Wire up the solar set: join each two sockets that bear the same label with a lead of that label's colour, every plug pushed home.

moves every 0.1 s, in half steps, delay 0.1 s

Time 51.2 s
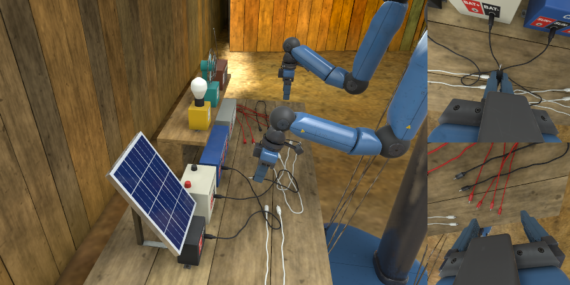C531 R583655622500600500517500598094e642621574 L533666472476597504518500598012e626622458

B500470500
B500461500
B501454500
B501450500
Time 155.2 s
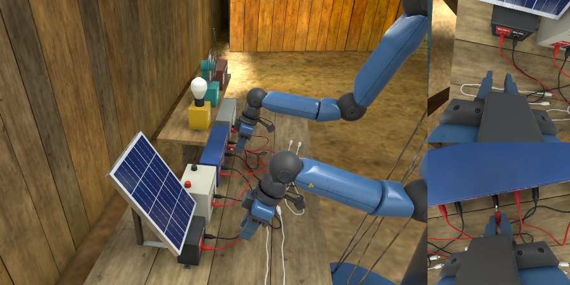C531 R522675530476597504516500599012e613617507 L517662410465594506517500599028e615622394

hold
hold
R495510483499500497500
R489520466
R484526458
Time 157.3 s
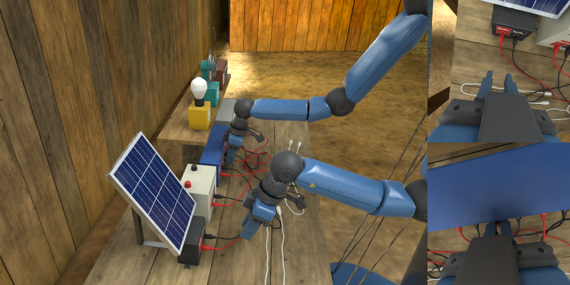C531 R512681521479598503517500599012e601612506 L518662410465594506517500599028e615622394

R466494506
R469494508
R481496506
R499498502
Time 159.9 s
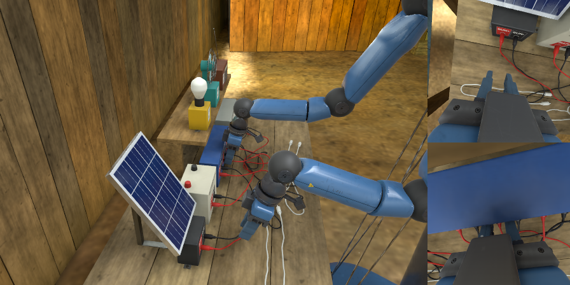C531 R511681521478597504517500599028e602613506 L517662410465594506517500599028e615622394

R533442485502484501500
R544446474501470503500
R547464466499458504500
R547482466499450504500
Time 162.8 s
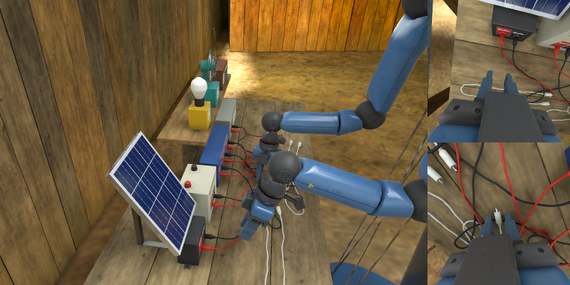C531 R543688497492599486414500551028e627621500 L517662410465594506517500599028e615622394

hold
R500498500500500500472
hold
hold
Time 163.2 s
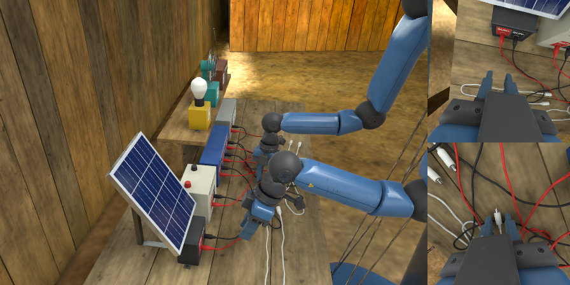C531 R543689497492599486414500551026e627621500 L517662410465594506517500599028e615622394

hold
hold
hold
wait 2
R500476500500502500500
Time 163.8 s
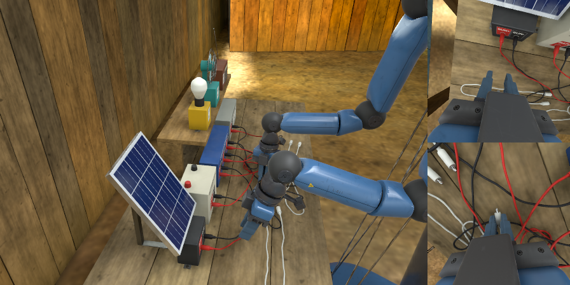C531 R543689497492599486414500551012e627621500 L517662410465594506517500599028e615622394

R500450500497508501500
R493428502497524501500
R485414505497540503500
R475416510494546504500
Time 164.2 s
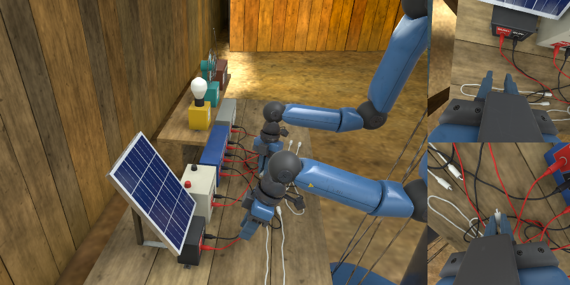C531 R541676497489598486422500562012e628621500 L517662410465594506517500599028e615622394

R467424513494548504500
R460432515497550503500
R455440518497550503500
R452444521498548506500
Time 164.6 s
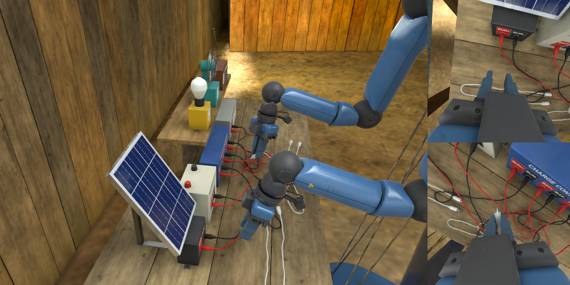C531 R534660500481597489451500587012e624621500 L517662410465594506517500599028e615622394

R449446522497548508500
R447448523499548508500
R442448525500548506500
R434444529500548506500
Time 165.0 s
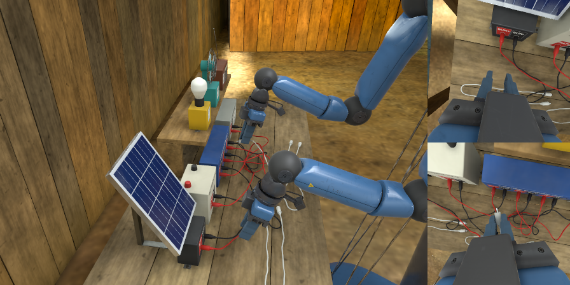C531 R522648505473596496486500599012e615618501 L517662410465594506517500599028e615622394

R429444529500546506500
R433454524500532504500
R442468519501516503500
R462482511
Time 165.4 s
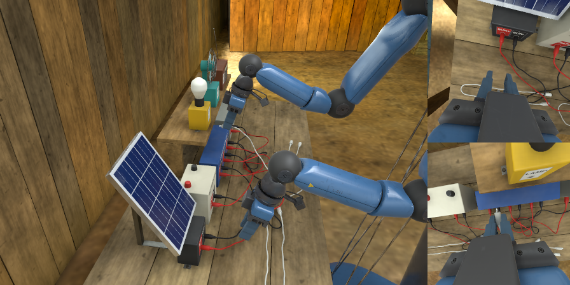C531 R507637511469595504515500599012e600612502 L517662410465594506517500599028e615622394

R479494505500502500500
hold
hold
hold
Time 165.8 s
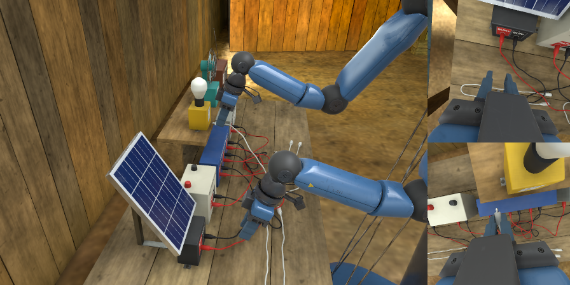C531 R503636512469595505517500599012e595609503 L517662410465594506517500599028e615622394

hold
R500498500
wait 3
R502502518
R501506537
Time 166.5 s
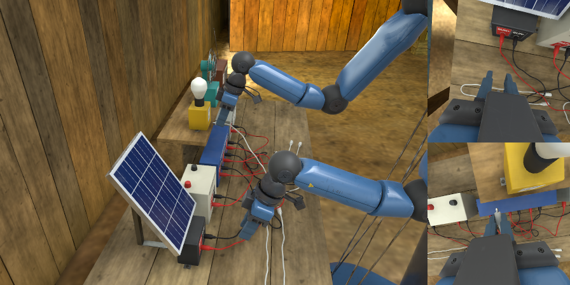C531 R503636512469595505517500599012e595609503 L517662410465594506517500599028e615622394

R503508550
R503508556
R503508556
R500506551
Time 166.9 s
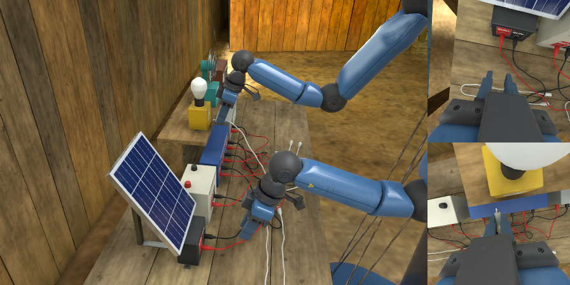C531 R503637522469595505517500599012e595609507 L517662410465594506517500599028e615622394

R491504535501500498500
R483500517
R482498508
R483500505
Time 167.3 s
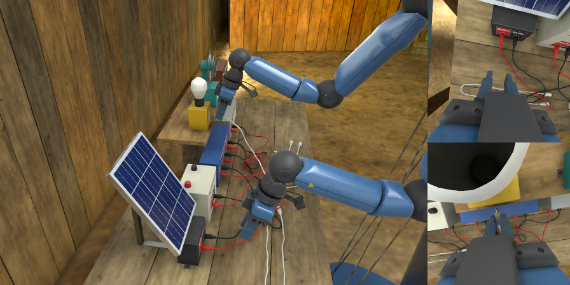C531 R501638530470595505517500599012e593607510 L517662410465594506517500599028e615622394

R484500503
R487498501
R491498501
hold
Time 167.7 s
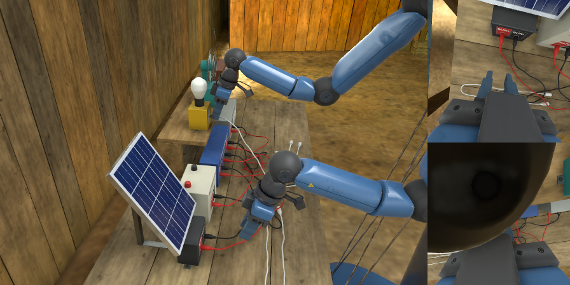C531 R498639531471596505517500599012e590605511 L517662410465594506517500599028e615622394

hold
hold
R486496503
R477494504
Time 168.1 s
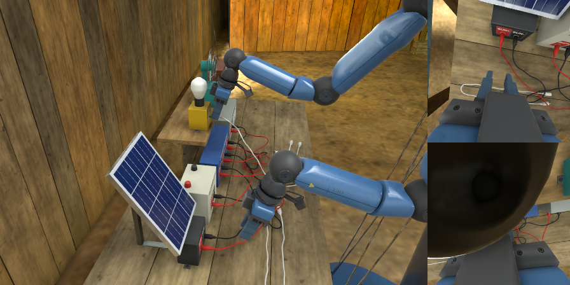C531 R498639531471596505517500599012e590604511 L517662410465594506517500599028e615622394

R470492506
R468490505
R467490507
R472492507
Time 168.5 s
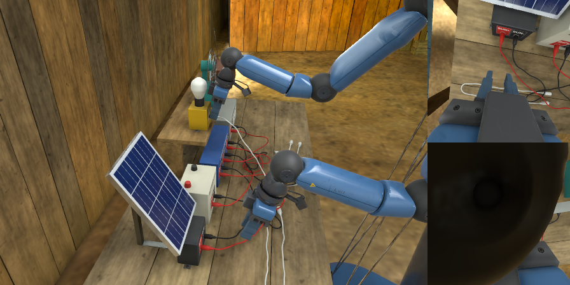C531 R497639531474596504517500599012e587602512 L518662410465593506517500599028e615622394

R489496502
R504498500
R507498498
hold
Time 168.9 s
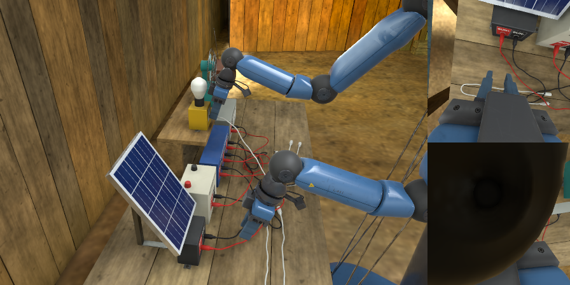C531 R497639531471596505517500599012e589604511 L517662410465594506516500599028e615622394

R503496499499500502500
hold
R503498499500500500500 B500500500
hold
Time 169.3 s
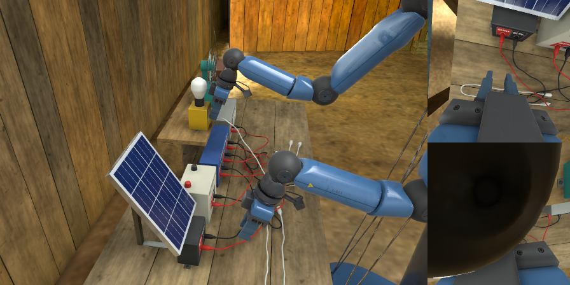C531 R497639531470595505517500599012e589604511 L517662410465594506516500599028e615622394

hold
hold
R503498499500500500516
hold
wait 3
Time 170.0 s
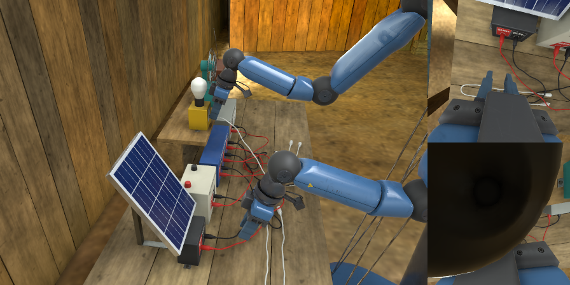C531 R497639531470595505517500599012e589604511 L517662410465594506516500599028e615622394

hold
R500498500
R511482498
R527460495
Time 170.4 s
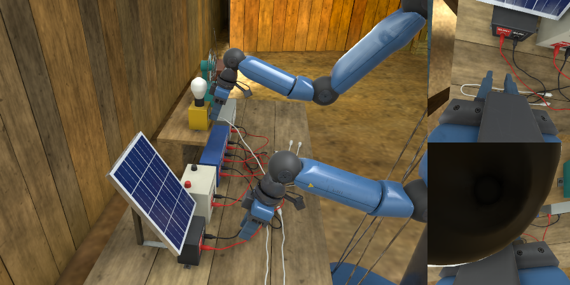C531 R497638531470595505517500599028e589604511 L517662410465594506516500599028e615622394

R561456491498504499500
R595466484498510499500
R615486483501518498500
R623504486500524496500
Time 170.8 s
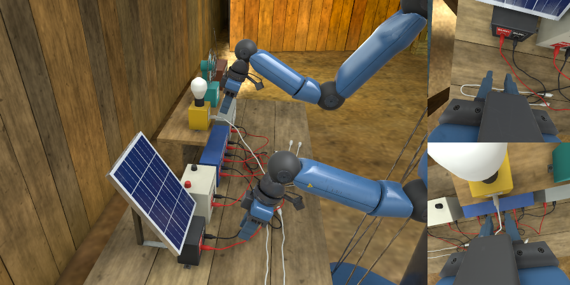C531 R510630529470595506520501598028e597610510 L517662410466594506516500599028e615622394

R619526495499528497500
R614546510499530497500
R603564521498530495500
R593578530498532495500
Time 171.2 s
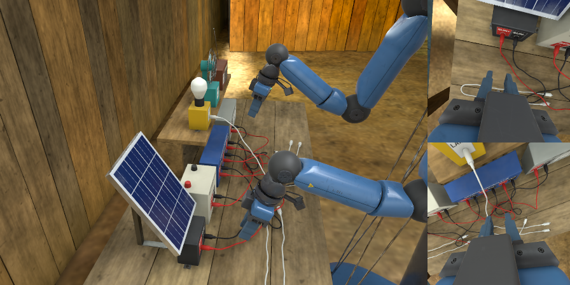C531 R536635528473596511540501592028e619619505 L517662409465594506516500599028e615622394

R585586536500532496500
R580588536499530497500
R576592537499528497500
R570594535499526497500
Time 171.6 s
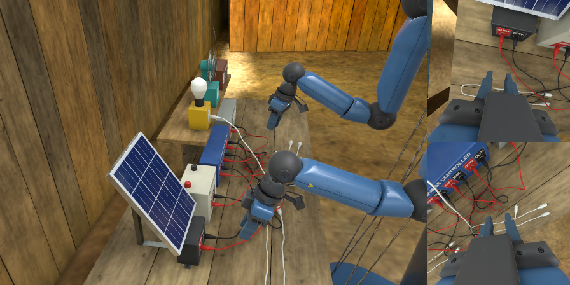C531 R555653536479597515561501580028e639623501 L517662410465594506516500599028e615622394

R552588526499522497500
R532580516500516500500
R516558508500508500500
R506532502
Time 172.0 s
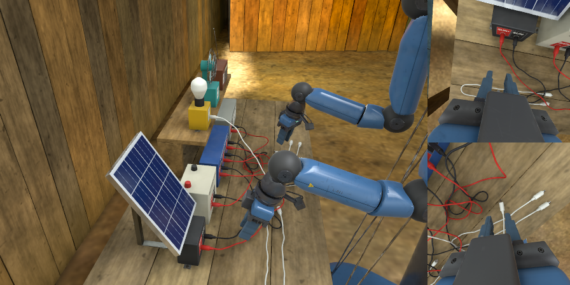C531 R567673542483597517573501568028e648623496 L517662410465594506516500599028e615622394

R500512500
hold
R500500500
hold
hold
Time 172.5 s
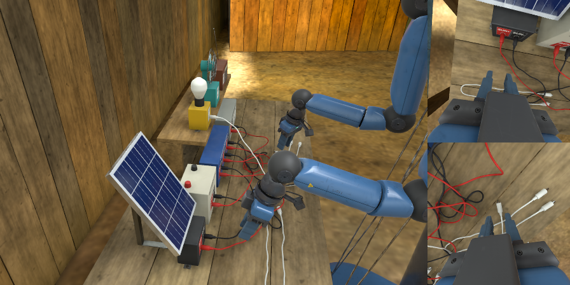C531 R568678542483597517574500568028e649623496 L517662410465594506516500599028e615622394

R494512511
R490528520501498498500
R492540516
R495544507500498500500
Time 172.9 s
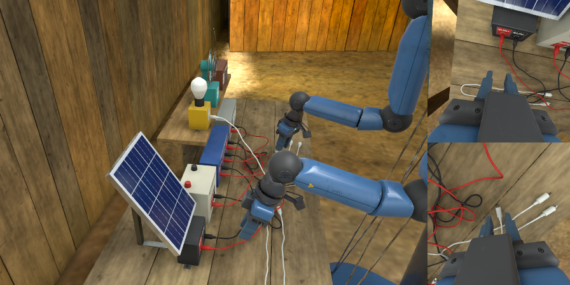C531 R566682545484597518573500568028e647623497 L517662410465594506516500599028e615622394

R499534502
R500522500
R500510500
hold
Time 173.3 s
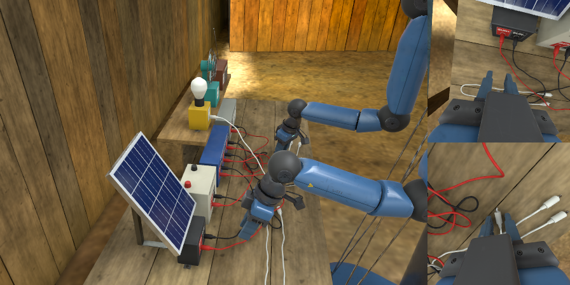C531 R566689546484597517573500569028e646623498 L517662410465594506516500599028e615622394

hold
R501500498500500500472
hold
hold
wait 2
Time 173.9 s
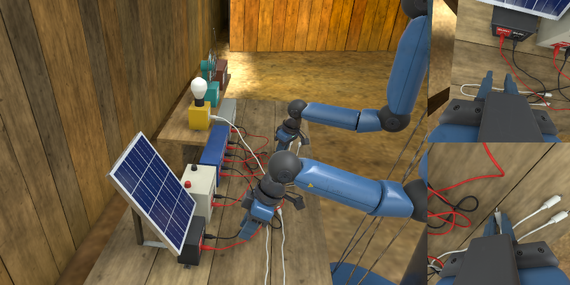C531 R566689545484597517573500569013e646623498 L517662410465594506516500599028e615622394

hold
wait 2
R500478500500498500500 L522500498
R499454502500492500500 L546500496500502500500
R501436503500478500500 L562500493
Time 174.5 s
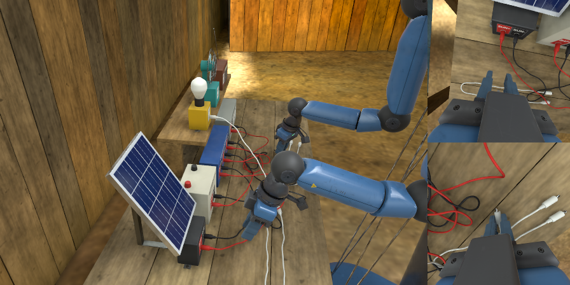C531 R566686545483597517571500570012e646623497 L520663409466594506517500599028e617622394

R500428504500462500500 L569498493
R501432513500456500500 L560498494499500497500
R501440526500454500500 L544500495
R503456544500454500500 L522502498
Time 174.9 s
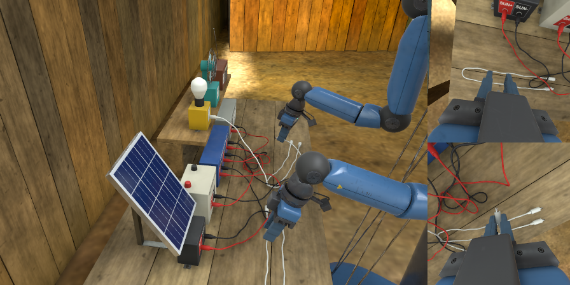C531 R566671548479597512549500587012e646623497 L534662408466594506517500598028e630623392

R506474553500456500500
R506488553500466500500 L500500500500502500500
R505498544501476498500
R504500525503488499500
